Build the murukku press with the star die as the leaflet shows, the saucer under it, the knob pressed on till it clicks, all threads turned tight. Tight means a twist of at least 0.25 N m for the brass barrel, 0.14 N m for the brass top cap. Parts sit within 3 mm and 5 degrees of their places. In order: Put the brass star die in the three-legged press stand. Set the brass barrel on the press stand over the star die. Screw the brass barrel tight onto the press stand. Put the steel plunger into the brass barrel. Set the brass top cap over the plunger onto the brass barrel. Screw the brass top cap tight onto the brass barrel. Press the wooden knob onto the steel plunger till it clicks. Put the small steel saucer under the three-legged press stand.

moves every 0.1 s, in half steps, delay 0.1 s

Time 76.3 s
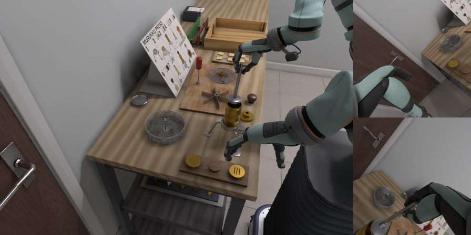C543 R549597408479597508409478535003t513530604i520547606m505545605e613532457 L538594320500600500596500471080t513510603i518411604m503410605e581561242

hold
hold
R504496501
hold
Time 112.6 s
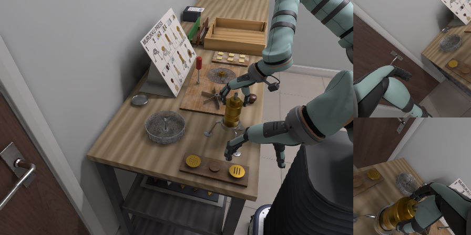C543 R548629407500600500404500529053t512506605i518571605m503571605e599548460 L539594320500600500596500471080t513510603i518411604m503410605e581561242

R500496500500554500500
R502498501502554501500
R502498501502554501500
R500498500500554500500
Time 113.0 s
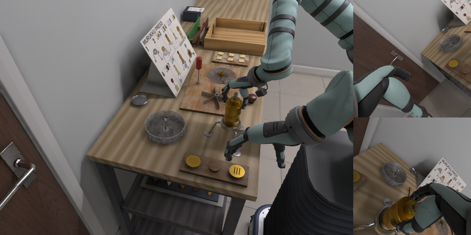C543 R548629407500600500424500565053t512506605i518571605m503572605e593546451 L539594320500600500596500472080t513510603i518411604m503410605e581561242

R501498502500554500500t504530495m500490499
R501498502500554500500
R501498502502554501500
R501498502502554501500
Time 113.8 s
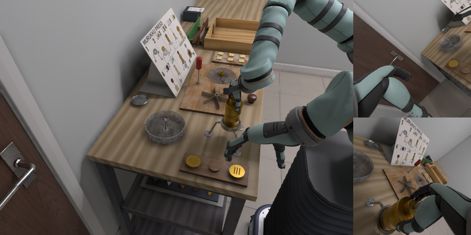C543 R548629407501600500498500600053t512506605i518571605m503572606e585549438 L539594320500600500596500471080t513510603i518411604m503410605e581561242

R502498501500554500500
R503498503499554502500
R503498503500552500500
R504498501500550500500
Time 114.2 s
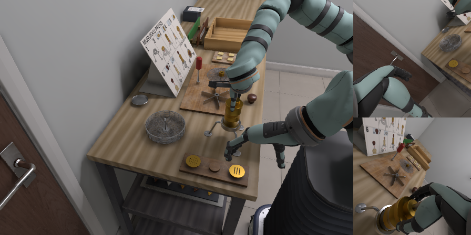C543 R548629407500600500538500592053t513506605i518572605m503572606e582553436 L539594320500600500596500471080t513510603i518411604m503410605e581561242

R504498501500538500500
R503498503500524500500
R504498501500518500500
R504498501500518500500
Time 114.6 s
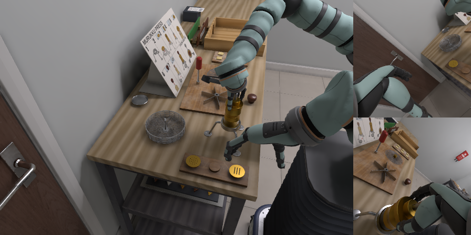C543 R548629408500600500561500579053t512506605i518572605m503572606e581556436 L538594320500600500596500471080t513510603i518411604m503410605e581561242

R504498501500518500500t505529495m500490498
R504498501500522500500
R504498501500534500500
R504498501502548501500e494528515
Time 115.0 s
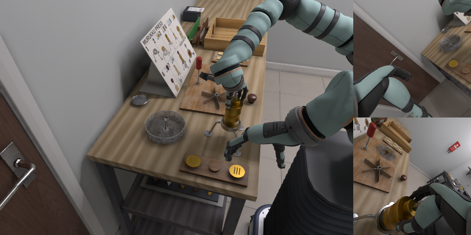C543 R548629407501600500573500568053t512506605i518572605m503572606e580557436 L539594320500600500596500471080t513510603i518411604m503410605e581561242

R504498501500554500500
R503498503500552500500
R504498501500538500500
R504496499500488500500
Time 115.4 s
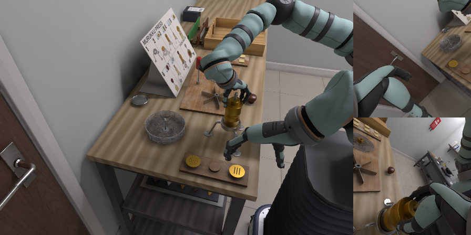C543 R548629408501600500593499537052t512506605i519571605m503572605e580563440 L538594321500600500596500471080t513510603i518411604m503410605e581561242

hold
hold
hold
hold
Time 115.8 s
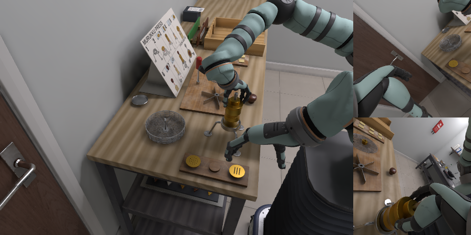C543 R548629408500600501589499545052t517506605i518571605m502572605e580562440 L539594320500600500596500471080t513510603i518411604m503410605e581561242

R504498501500508500500t499529495m502490498
R504498499500518500500
R504496499500522500500
R504496501499522502500
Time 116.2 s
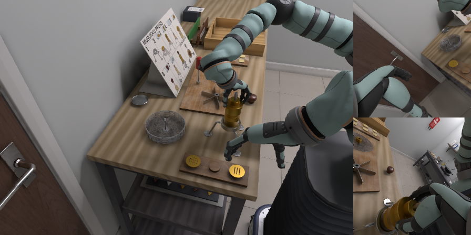C543 R548629408501600501593499537052t514506605i519571606m504572605e580563440 L538594320500600500596500471080t513510603i518411604m503410605e581561242

R504496499499514502500
hold
hold
R504496499500500500500
Rt505528495i497483498
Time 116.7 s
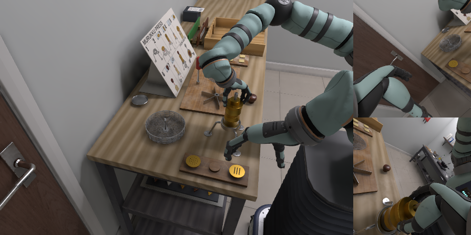C543 R548629408500600501595500530052t511507605i519571606m504573605e580564442 L538594320500600500596500471080t513510603i518411604m503410605e581561242

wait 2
Rt505524496i498485498m500490498
Rt502510500i499494500m500496500
Rt499500500i500501500m500501500
Rt499499500
Rt500499500i500502500m500502500
R502498501t500499500i500502500m500502500
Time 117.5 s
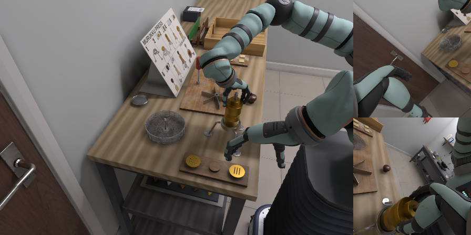C543 R548628408500600501595500530056t512504605i519572606m504574605e580564442 L539594320500600500596500471080t513510603i518411604m503410605e581561242

Rt500496500i500504500m500505500
Rt500492500i499509500m500508500
Rt500494500i499506500m499505500
Rt501498500m499502500
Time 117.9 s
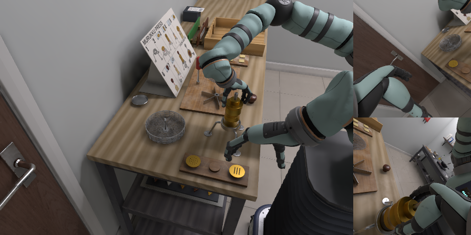C543 R548629408500600501595500530066t512500605i519578606m504579606e580564442 L539594320500600500596500471080t513510603i518411604m503410605e581561242

R503498503
R504502520500498500500
R506510542500492500500t500501500m500499500
R506518564498484499500t500505500i499496500m500495500
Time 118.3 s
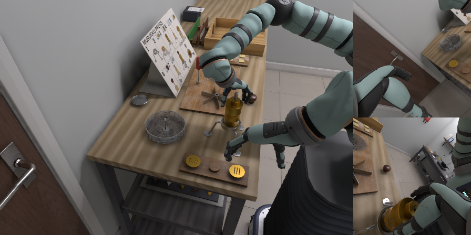C543 R548629410500600501595500530070t513498605i518581606m503581606e580564443 L539594320500600500596500471080t513510603i518411604m503410605e581561242

R504522585498480499500
R506524593500478500500t500504500i500496500m500495500
R510526593502478501500t500503500i500496500m500496500
R519526589502476501500t500504500i500498500m500499500
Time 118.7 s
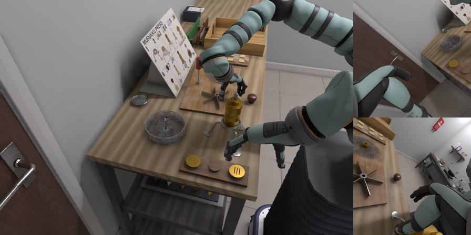C543 R549634427501600499590500543061t513503605i518577606m504576606e584564451 L539594320500600500596500471080t513510603i518411604m503410605e581561242

R531528586500474500500t499500500i500501500m500499500
R548528577500476500500t500504500i500498500m500498500
R564528567500476500500t500514499i500491500m500494499
R575528556500476500500t500500499i500498500m500499500
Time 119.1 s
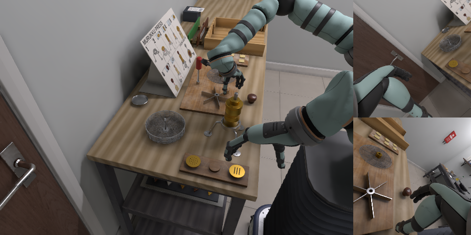C543 R555641445501600500580500559057t513505605i518575606m504574606e592563463 L538594320500600500596500471080t513510603i518411604m503410605e581561242

R582526547502476501500t500496500
R584524540502478501500m500503500
R583524537500480500500
R568520531500484500500t500499500
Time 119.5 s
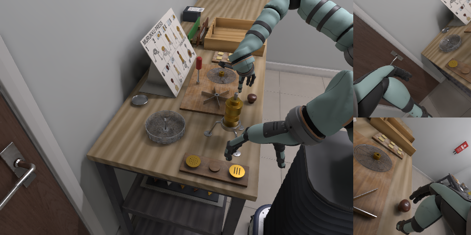C543 R573648457500600500568500573054t513506605i518573606m504573605e605563474 L539594320500600500596500471080t513510603i518411604m503410605e581561242

R551514524501488498500
R530506513501492498500
hold
R502498499
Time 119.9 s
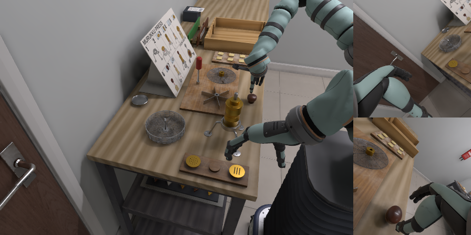C543 R584652462500600500560500580056t513505605i518573606m504574605e613563480 L539594321500600500596500471080t513510603i518411604m503410605e581561242

hold
hold
R501514502
R499536504
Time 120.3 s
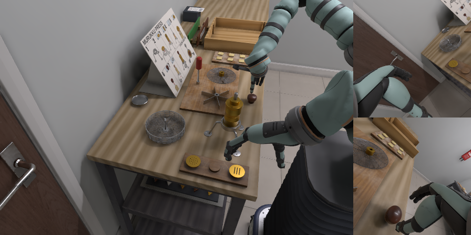C543 R584652462500600500560500580056t513505605i518573606m504574605e613563480 L539594320500600500596500471080t513510603i518411604m503410605e581561242

R497546503
R498546501500498500500
R500538500
R502526499
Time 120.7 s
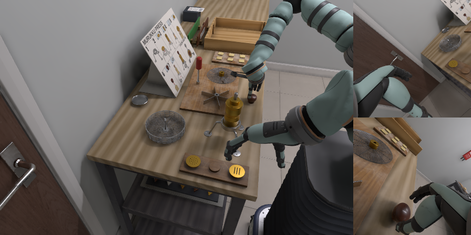C543 R583661462501600500560499580056t513505605i518573606m504574605e609569479 L539594321500600500596500471080t513510603i518411604m503410605e581561242

R504512501
R502502501
hold
hold
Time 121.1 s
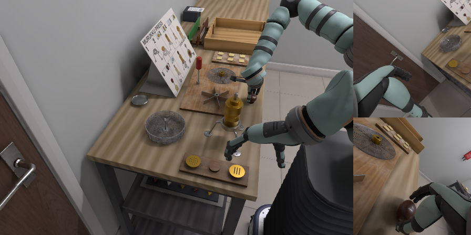C543 R583665462501600500559500580056t513505605i518573606m504574605e608572479 L539594320500600500596500471080t513510603i518411604m503410605e581561242

Rt500501500m500498500
Rt500505500i500496500m500495500
hold
Rt500505500i500496500m500495500
Rt500504500i500496500m500495500
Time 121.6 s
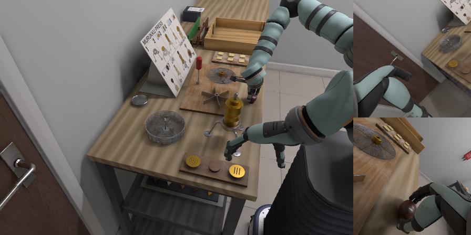C543 R583665462501600500559500580048t513509605i518570606m504569605e608572479 L539594320500600500596500471080t513510603i518411604m503410605e581561242

Rt500504500i500496500m500495500
Rt500504500i500495500m500495500
Rt500504500i500495500m500495500
Rt500504500i500494500m500495500
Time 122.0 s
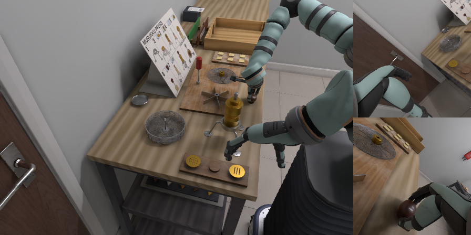C543 R583665462501600500559500580038t513513605i518565606m504564605e608572479 L539594320500600500596500471080t513510603i518411604m503410605e581561242

Rt500499500i500494500m500501500
Rt500504499i500497499m500499499
Rt501515497i500492498m500496499
Rt502526494i499487496m500492498
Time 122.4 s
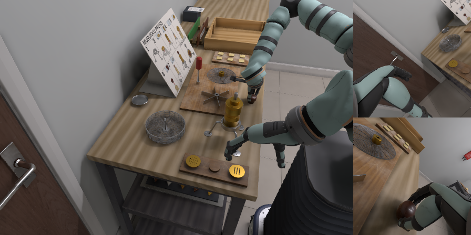C543 R583665462501600500559500580036t513513604i518561606m504562605e608572479 L539594320500600500596500471080t513510603i518411604m503410605e581561242

Rt502520496i499488497m500494499
R502496499t501520496i499487497m500493498
R498476493499494502500
R491452483499488502500t501521495i500486497
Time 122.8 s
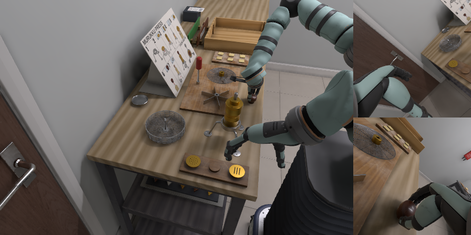C543 R583665462500600500559500581033t513515604i517561605m503562605e608572479 L539594321500600500596500471080t513510603i518411604m503410605e581561242

R480434463500482500500
R467426444500476500500t502522495m501492498
R459422434500472500500t502523494i499485496
R459422434500474500500t502526492i499483495m500491497
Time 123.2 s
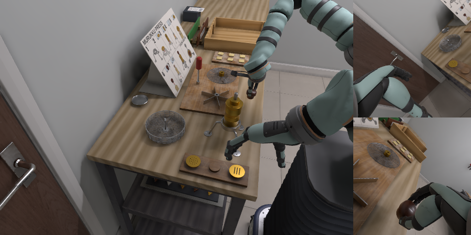C543 R577650453500600500545500589033t513516604i518561605m503561605e606563475 L539594321500600500596500471080t513510603i518411604m503410605e581561242

R459422434500474500500t503527492i499482495m500490497
R459422434500474500500
R461422436500474500500
R461422436500474500500
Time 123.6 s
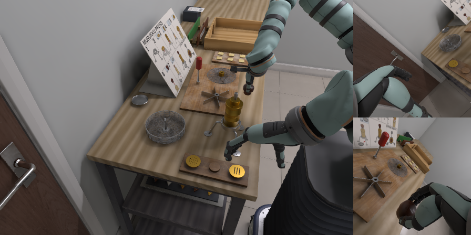C543 R568633438500600500526500596033t513516604i518561605m503561605e600552465 L539594320500600500596500472080t513510603i518411604m503410605e581561242

R459424434500474500500
R459424434500474500500
R461422436500474500500
R461422436498472501500
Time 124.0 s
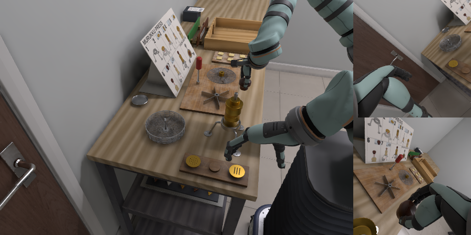C543 R558616423500600501506499600033t513516604i518561605m503561605e598542452 L539594320500600500596500471080t513510603i518411604m503410605e581561242

R461430436498472501500
R462444439499470502500
R473482457500474500500
R489520480500480500500
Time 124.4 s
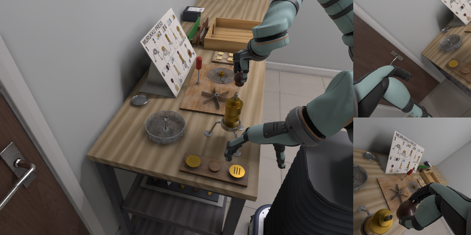C543 R549603409500600500484500599033t513516604i518561605m503561605e597534440 L539594320500600500596500471080t513510603i518411604m503410605e581561242

R497526495499488502500
R501510502
hold
hold
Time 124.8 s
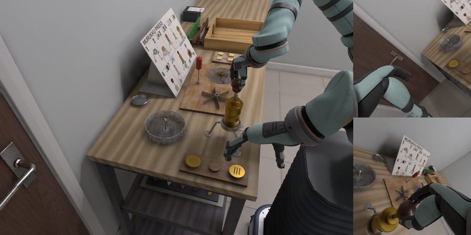C543 R548608407500600500477500597033t513516604i518561605m503561605e595536439 L538594320500600500596500471080t513510603i518411604m503410605e581561242

hold
hold
hold
R503498505
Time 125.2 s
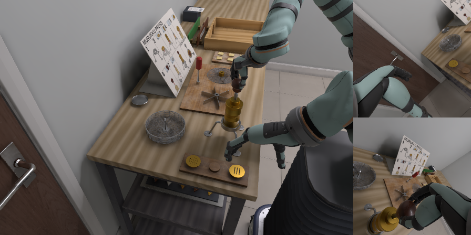C543 R548608407500600500477500597033t513516604i518561605m503561605e595536439 L539594320500600500596500471080t513510603i518411604m503410605e581561242

hold
hold
hold
Rt503536486i499476492m501487496
R504500501t506546476i499468486m501482493
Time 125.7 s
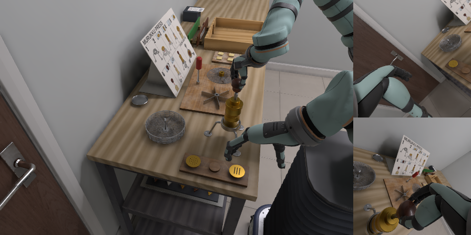C543 R548608407500600500477500597032t513516604i518561605m503561605e595536440 L539594320500600500596500471080t513510603i518411604m503410605e581561242

R504504501
R504504499t506548474i499466484m501479492
R504502499
R502504501
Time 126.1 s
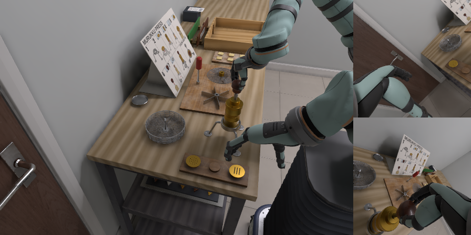C543 R548609407500600500477500597032t513517604i517561605m503561605e595537439 L538594320500600500596500471080t513510603i518411604m503410605e581561242

R501508502
R503508503e491514508
R504508501500498500500e492512506
R502508501
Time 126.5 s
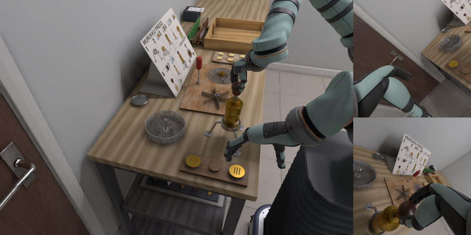C543 R548611407500600500477500597032t513516605i517560605m504561605e593538440 L539594320500600500596500471080t513510603i518411604m503410605e581561242

R502506501
R504508501
R504508501
R503508503
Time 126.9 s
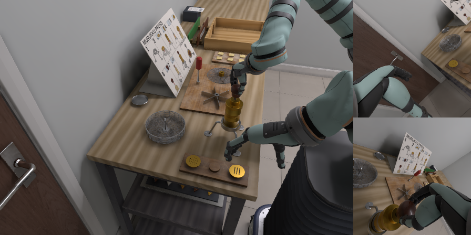C543 R548613407500600500477500597032t513516605i517560605m504561605e592539440 L539594320500600500596500471080t513510603i518411604m503410605e581561242

R503510503
R503514503
R501518502
R501522502m500481492
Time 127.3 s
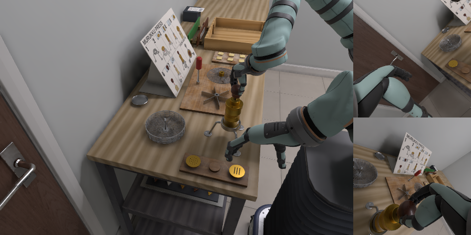C543 R548614407499600500477500597032t513516605i517560605m504561605e592540440 L539594320500600500596500471080t513510603i518411604m503410605e581561242

R503526503
R501498502
hold
hold
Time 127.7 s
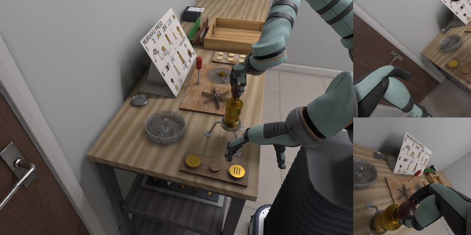C543 R548614407500600500477500597032t512516605i517560605m503561605e592540440 L538594320500600500596500471080t513510603i518411604m503410605e581561242

hold
hold
hold
R501498502
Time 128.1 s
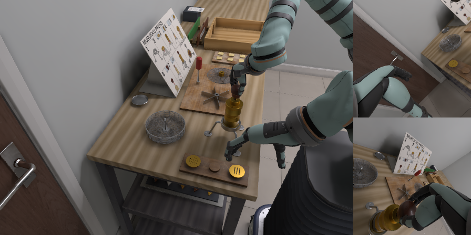C543 R548614407500600500477500597032t512516605i517560605m503561605e592540440 L539594320500600500596500471080t513510603i518411604m503410605e581561242

hold
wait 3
Rt503528491i500482495m501490497
Rt499500500i500499500m500499500
Rt500499500i500501500m500501500
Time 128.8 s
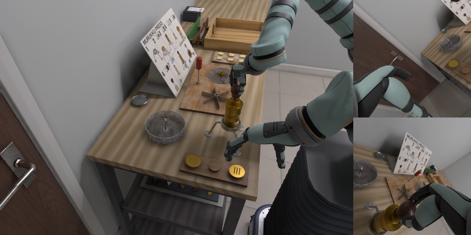C543 R548614407500600500477500597032t512516605i518560605m503561605e592540440 L539594320500600500596500471080t513510603i518411604m503410605e581561242

Rt500499500i499502500m500502500
Rt500499500i500502500m500502500
Ri500502500m500503500
Rt500493499i500508500m500508500
Rt501491499i500512500m500512500
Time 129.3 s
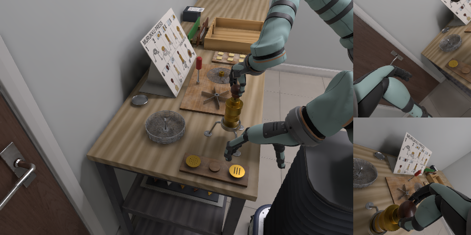C543 R548614407500600500477500597039t512512605i517564605m503565605e592540440 L539594320500600500596500471080t513510603i518411604m503410605e581561242

Rt501493500i500509500m501508500
Rt500497500i500503500m501502500
hold
Rt500501500m500499500
R491500502499498502500t500495500i500506500m500506500
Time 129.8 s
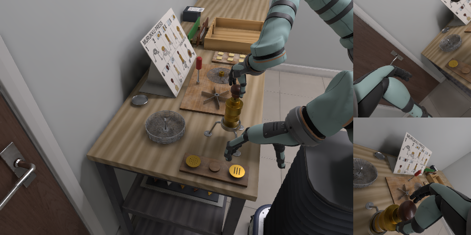C543 R548614407500600500477500597056t512505604i517573606m504573605e592540440 L539594320500600500596500471080t513510603i518411604m503410605e581561242

R472506504496496505500t500489500i500511500m500512500
R448512505495492509500t500485499i500513499m500516500
R427516507494488513500i500510499
R416518510493486517500
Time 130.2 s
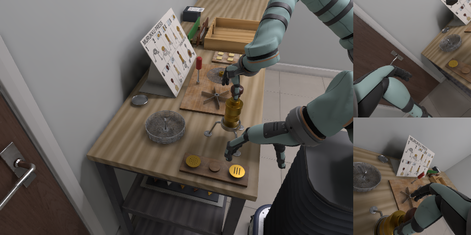C543 R541615408497600498473501596076t512495604i517584606m503584606e590542440 L539594320500600500596500471080t513510603i518411604m503410605e581561242

R413520518492486519500
R419520532492484521500
R429520550492484521500
R443520566492484521500
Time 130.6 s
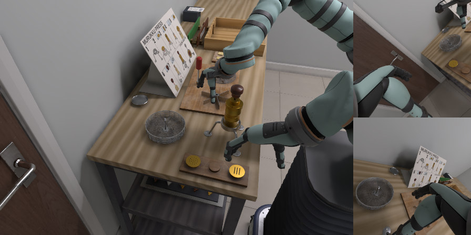C543 R521620411485599492463502593081t512489603i517587605m503590605e586550443 L538594320500600500596500471080t513510603i518411604m503410605e581561242

R457520581492484521500
R471520590492484519500
R479518592492486519500
R484516583493488517500
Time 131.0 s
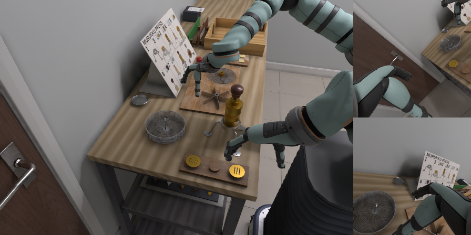C543 R510625428474595483451502587081t512489603i517587605m504590605e590558457 L539594320500600500596500471080t513510603i518411604m503410605e581561242

R489510564497490511500
R495504538498494508500
R500500515
R501498502
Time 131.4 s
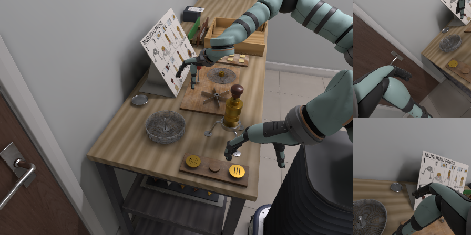C543 R507628441467592478445500583081t512489603i517587605m503590605e596564467 L539594321500600500596500471080t513510603i518411604m503410605e581561242

hold
hold
hold
hold
R502496499
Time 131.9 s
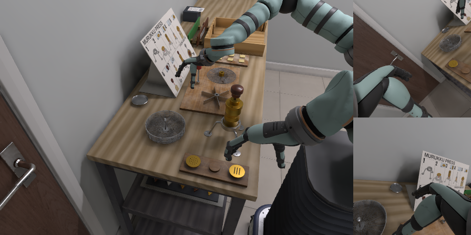C543 R507628442466591478445500583081t512489603i517587605m503590605e596564467 L539594320500600500596500471080t513510603i518411604m503410605e581561242

R503496497
hold
hold
hold
B504499500
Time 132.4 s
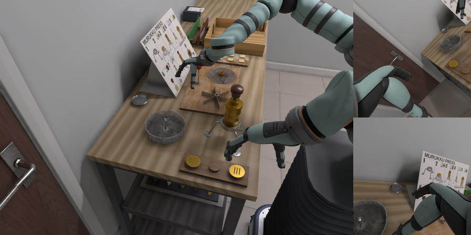C543 R507628441466591478445500583081t512489603i517587605m503590605e596564467 L539594320500600500596500471080t513510603i518411604m503410605e581561242

B516496500
B529492499
B537490499
B536490499
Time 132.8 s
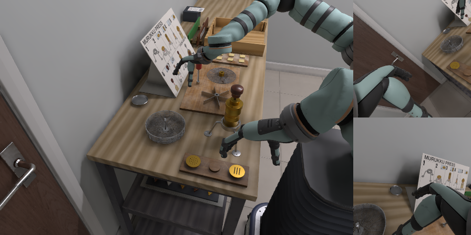C543 R503627444466591478445499583081t512489603i517587605m503590605e590564470 L534593323499600501596501471080t513510603i518411604m503410605e575561246

B525493499
B510497500
hold
hold
